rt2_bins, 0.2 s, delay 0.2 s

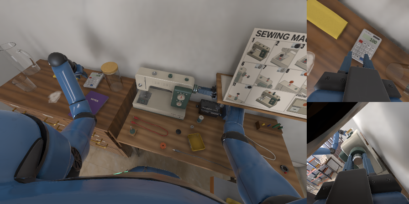R 645 -171 206, 8 100 0, 90 -7 -43, 31. L 589 598 227, 46 19 -87, 37 -93 0, 36. Base. Camera 103 15 757, 57 12 -81, 20 -98 0

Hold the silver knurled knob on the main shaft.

0 128 128 128 137 218 131 198 128 128 128 128 128 128 157 128 128 128
